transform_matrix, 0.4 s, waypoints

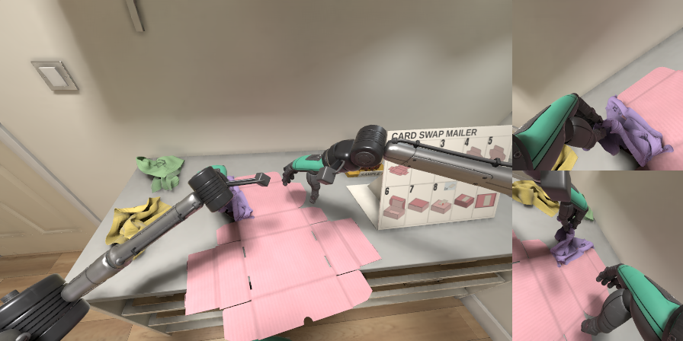R 471 -171 124, 0 -1 -100, 80 59 0, 78, tips 15 0 125, 21 93 126, 4 94 126, -12 94 122, -27 95 107. L 507 52 99, 22 4 -98, -97 -14 -22, 0, tips 16 -38 125, 22 -52 126, 4 -49 125, -12 -47 122, -27 -88 110. Base. Head -6 33. Camera 150 -9 490, 75 -8 -66, -10 -99 1
right matrix: -0.594 0.805 0.004 0.471 0.805 0.594 -0.005 -0.171 -0.007 0.000 -1.000 0.124; gripper: 0.078; thumb: 0.015 0.000 0.125; index: 0.021 0.093 0.126; middle: 0.004 0.094 0.126; ring: -0.012 0.094 0.122; little: -0.027 0.095 0.107
left matrix: 0.144 -0.965 0.218 0.507 -0.990 -0.139 0.040 0.052 -0.008 -0.221 -0.975 0.099; gripper: 0.000; thumb: 0.016 -0.038 0.125; index: 0.022 -0.052 0.126; middle: 0.004 -0.049 0.125; ring: -0.012 -0.047 0.122; little: -0.027 -0.088 0.110
base: 0.000 0.000 0.000
head: -0.102 0.579

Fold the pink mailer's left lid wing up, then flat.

right matrix: -0.594 0.805 0.003 0.471 0.805 0.594 -0.005 -0.171 -0.006 0.000 -1.000 0.123
left matrix: 0.145 -0.937 0.319 0.567 -0.989 -0.136 0.048 0.057 -0.001 -0.323 -0.946 0.079; thumb: 0.021 -0.080 0.100; index: 0.018 -0.025 0.112; middle: 0.006 -0.037 0.118
head: -0.099 0.579
